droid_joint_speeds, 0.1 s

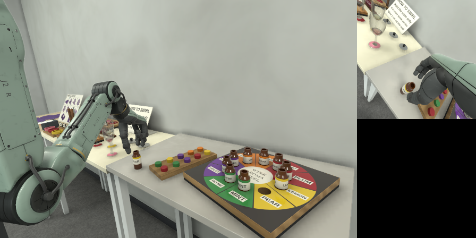R joints -63 -7 130 -5 -86 6, 270 372 102, 1 -1 -100, 57 82 0, 58, tips 20 17 149, 30 95 150, 8 95 150, -13 49 80. Torso joints 692. Base. Camera 307 -401 384, 19 95 -24, 97 -22 -8

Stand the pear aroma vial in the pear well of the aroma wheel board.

[0.00, -0.02, -0.01, 0.00, 0.02, 0.01, 0.49, 0.000, 0.000, 0.000, 0.000, 0.000, 0.000, 0.000, 0.000, 0.000, 0.000, 0.000, 0.000, 0.000, 0.000, 0.000, 0.00]
